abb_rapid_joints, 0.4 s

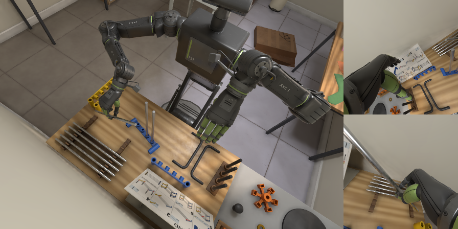R joints 71 54 -73 116 36 -70 82, 553 -192 259, 26 19 -95, 95 -22 22, 1, tips 16 35 124, 16 56 125, 7 45 62, -10 43 56, -22 41 51. L joints 122 48 -79 105 89 -98 57, 452 192 517, 0 0 -100, -100 0 0, 96, tips 15 12 123, 21 -106 124, 4 -106 125, -13 -107 122, -28 -104 102. Torso joints 454. Base. Camera 758 176 1037, -43 -17 -89, -55 83 11
T_ROB_R: MoveAbsJ [70.9,53.6,-73.0,115.5,35.5,-70.0,81.7], vmax, fine, tool0;
T_ROB_R: g_MoveTo 0.6;
T_ROB_R: Set_thumb [15.5,35.2,124.3];
T_ROB_R: Set_index [16.0,56.2,125.2];
T_ROB_R: Set_middle [6.6,45.4,62.4];
T_ROB_R: Set_ring [-9.9,43.3,55.8];
T_ROB_R: Set_little [-21.7,41.4,51.1];
T_ROB_L: MoveAbsJ [122.0,47.7,-78.8,105.4,88.8,-98.1,57.3], vmax, fine, tool0;
T_ROB_L: g_MoveTo 96.0;
T_ROB_L: Set_thumb [15.1,12.0,123.1];
T_ROB_L: Set_index [21.1,-105.6,124.2];
T_ROB_L: Set_middle [4.0,-106.2,125.3];
T_ROB_L: Set_ring [-12.5,-106.9,121.5];
T_ROB_L: Set_little [-28.1,-104.4,102.2];
Set_torso [453.7];
Set_base [0.0,0.0,0.0];

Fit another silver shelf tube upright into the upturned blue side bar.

T_ROB_R: MoveAbsJ [64.7,59.3,-69.8,121.6,36.4,-59.0,94.5], vmax, fine, tool0;
T_ROB_R: g_MoveTo 0.5;
T_ROB_R: Set_thumb [17.3,50.0,119.4];
T_ROB_R: Set_index [18.0,42.4,119.8];
T_ROB_R: Set_middle [6.5,45.4,62.2];
T_ROB_R: Set_ring [-10.0,42.7,55.9];
T_ROB_R: Set_little [-21.1,40.7,51.3];
T_ROB_L: MoveAbsJ [122.1,47.7,-78.8,105.3,88.8,-98.2,57.3], vmax, fine, tool0;
Set_base [0.0,0.1,0.0];
